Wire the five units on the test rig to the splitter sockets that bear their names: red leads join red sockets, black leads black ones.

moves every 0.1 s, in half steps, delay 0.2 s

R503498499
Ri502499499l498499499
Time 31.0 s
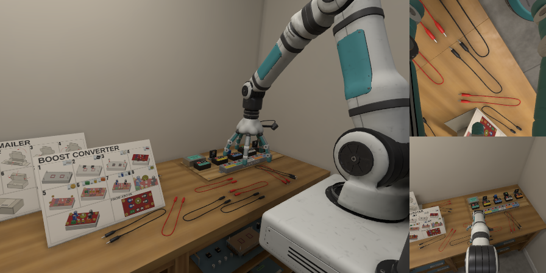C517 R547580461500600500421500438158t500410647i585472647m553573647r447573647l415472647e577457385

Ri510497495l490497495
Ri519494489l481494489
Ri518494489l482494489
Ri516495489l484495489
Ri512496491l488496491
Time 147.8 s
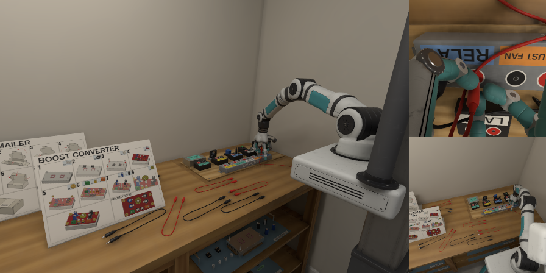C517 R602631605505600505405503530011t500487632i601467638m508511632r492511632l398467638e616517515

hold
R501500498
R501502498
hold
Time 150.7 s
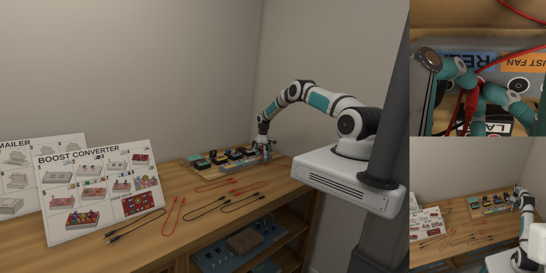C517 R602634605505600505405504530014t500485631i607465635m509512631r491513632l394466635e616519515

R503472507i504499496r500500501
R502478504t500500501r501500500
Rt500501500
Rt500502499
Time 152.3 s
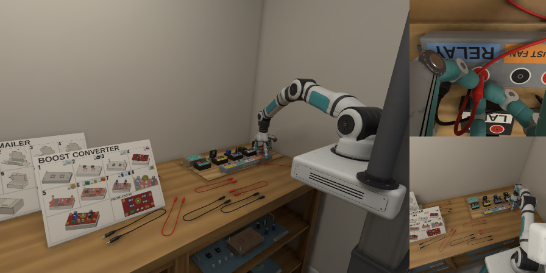C517 R603630606505600505405504530009t500488634i609465633m507510633r493510634l391465632e617518515

Rl505501504
Rt500507495m496495496r504494495l503501502
Rt500511491i497501502m494492493r506491492l504501502
R501500498t500515488i494502504m492489490r509488489l505502503
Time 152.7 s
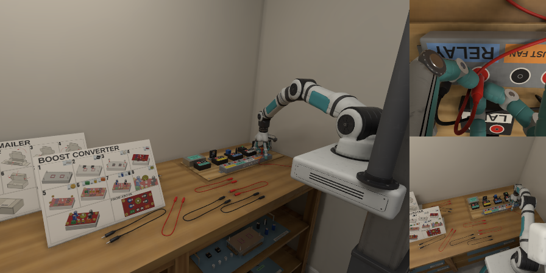C517 R603630606505600505405504530009t500488634i603467637m507510633r493510634l397466637e617517515

R501502498t500511491i493502504m494492493r506491492l506502504
R502504497t500510492i493502504r506491493l506502504
R501506496t500511491i493502504m493491493r507490492l506502504
R499508497t500513490i494502503m492490491r507489491l506502503
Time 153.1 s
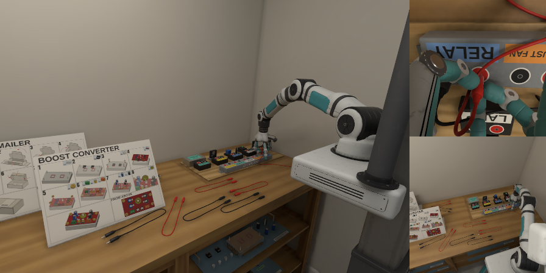C517 R603630606505600505405503530007t500489633i597468641m507509632r493509633l402468640e617518515

Rt500514489i495502503r508488490
R501510498i496501502l504501502
hold
Rm491490490
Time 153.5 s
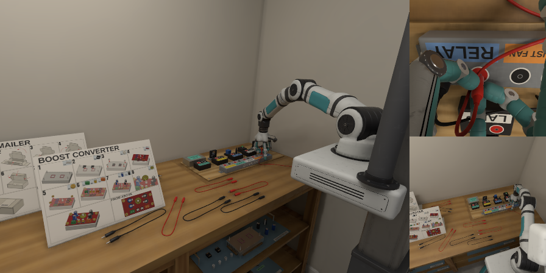C517 R603630606505600506405503530007t500489633i591471644m508509632r494509633l409470644e617518515

R502510497
hold
hold
R502506497
R502504497m491490491r508489490
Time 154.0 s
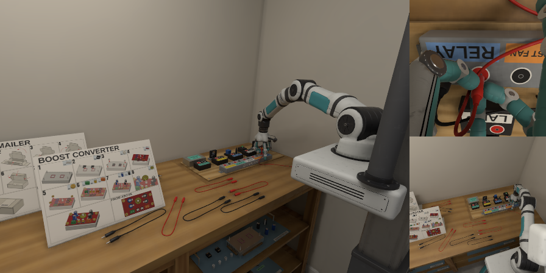C517 R603630606505600506405503530007t500489633i589471645m508509632r494509633l410471645e617519515

Rt500509492i506498497m494493493r505493493l494498497
Rt500500497i515495491m499500498r500500497l487496492
R501504496t500493500i518494489m502505500r496505500l484495490
Rt500492501i513496491m503506501r495506501l482494487
Rt500493501i511496491m504507501r495506501l487496490
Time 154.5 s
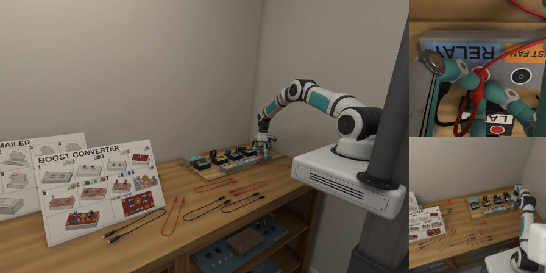C517 R603631606505600505405503530008t500488632i598468640m508509631r493510632l403468641e617518515

Rt500497501i507498494m502503501r497503501
Rt500500499r499501500
R501496498t500501500
R501488498r501499500
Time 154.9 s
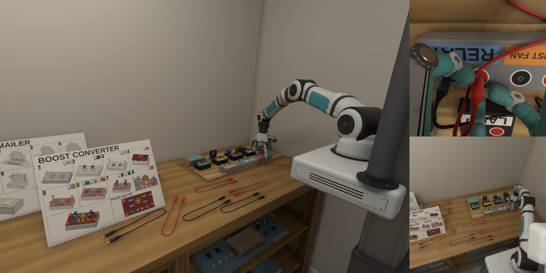C517 R603631606505600505405504530023t500480633i612464630m511515633r488516633l388464630e617518515

R502478497
R502472497
R502472497
R501482498
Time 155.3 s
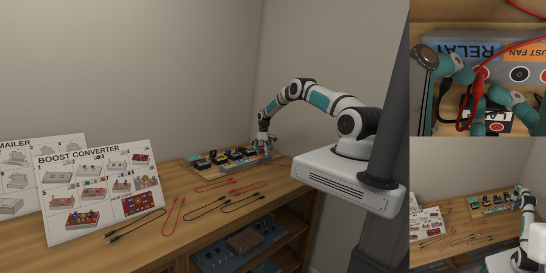C517 R603628606505600505405503530022t500481633i613463629m511515633r489515633l389464631e617517515

hold
hold
hold
R499496497
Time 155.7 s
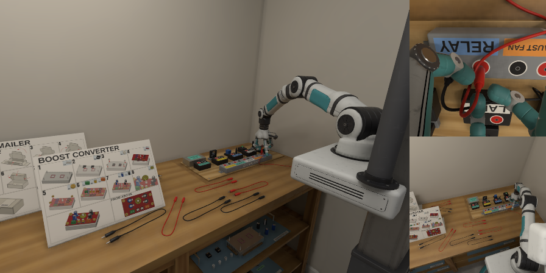C517 R603625606505600505405503530021t500481633i613463629m511515633r489515633l389464631e617514514

R498496499t500502500m499498500r501499500
Rt500505500m497496500r503496500
Rt500505500m497496500
Rt500505500m497496500r503496500
Rt500505500m497495500r503496500
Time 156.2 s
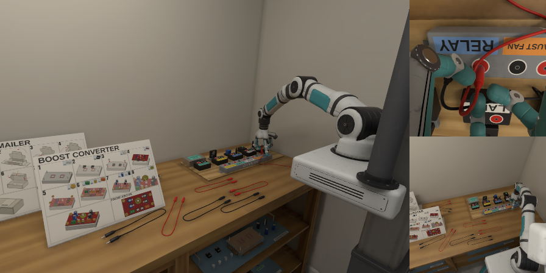C517 R603625606505600505405504530018t500483633i613463629m510514633r490514633l389464631e617515514

Rt500505500m497496500r503496500
Rt500505500m496495500r503496500
Rt500505500m496495500r504495500
R501498498t500503497m497497497r502498497
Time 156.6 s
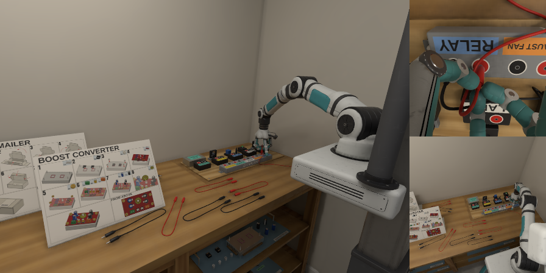C517 R603625606505600505405503530006t500490633i613463629m507509634r493509633l389464631e617515514

Rt500506495i498501502m496495495r504495495l501500500
Ri497501503m495495495l501500501
R501502496t500506496l501500501
R502504494i497501502
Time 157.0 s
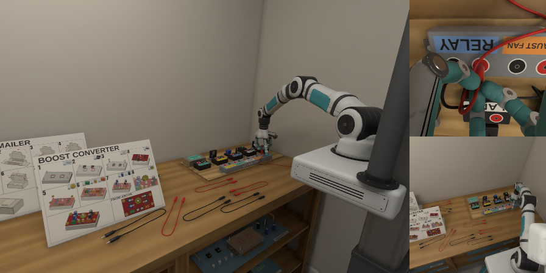C517 R603625606505600505405503530004t500490634i613463629m507508635r493508634l389464631e617515514

R502508494l500501500
R502516497
R502522497i497501502l501500500
R502530494l502500501
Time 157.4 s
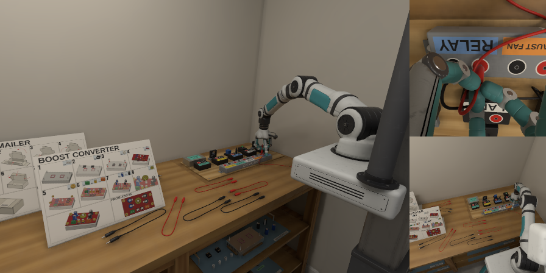C517 R603625606505600506405503530004t500491633i608465633m507508634r494507633l391464632e617514514

R502536494l503500502
R502538494
R502534497
hold
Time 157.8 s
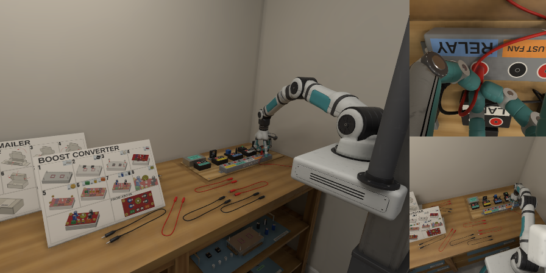C517 R602627606505600506405503530004t500490633i606466635m507508634r494507633l393465634e617516514

hold
R502518497
R502504497r504496498
R499502497t500503499i502499499m498498498r502499499l498500499
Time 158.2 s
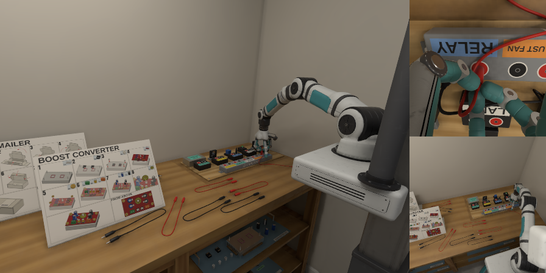C517 R602627606505600507405503530004t500490632i606466635m507508633r493507632l394465635e617516514

R499500497t500495499i504498497m502504498r498505499l495499496
R499496497t500490499i506498495m505508498r495509499l494498495
R499488497t500499500i505498496m499501499r500501500l495498495
R499480497t500499501m500501501r499501501
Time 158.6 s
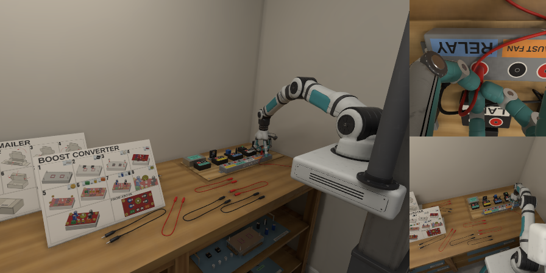C517 R602627606505600505405504530007t500488632i608465633m507509633r493509632l392465633e617516514

R499478497t500498500m501502500r499502500
R501468498t500493500m504506500r496506500
R501456498t500490500m506508500r494509500
R501448498t500489500m507509500r493510500
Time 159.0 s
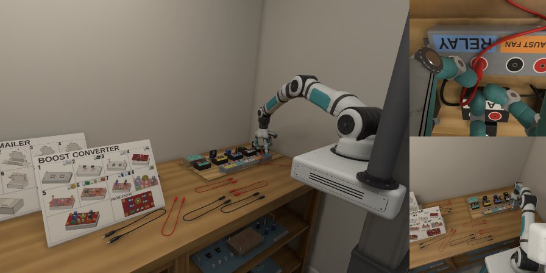C517 R602623606505600505405504530015t500484633i613463629m509513632r491512632l388463629e617513514

R501452496t500489500m507510500r493510500
R499462497t500491501m506508501r494508501
R501476498
R501486498
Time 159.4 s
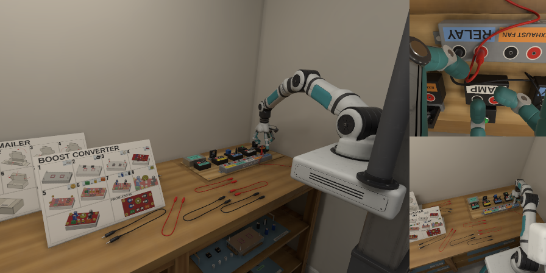C517 R602613606505600506405503530041t500471633i613463629m516523632r483523632l387463629e617508512

Rm501501501r499501501
hold
hold
R514502490500490500500t500504499m498497499r502497499
R531504480498476499500t500507499m496494499r505494499
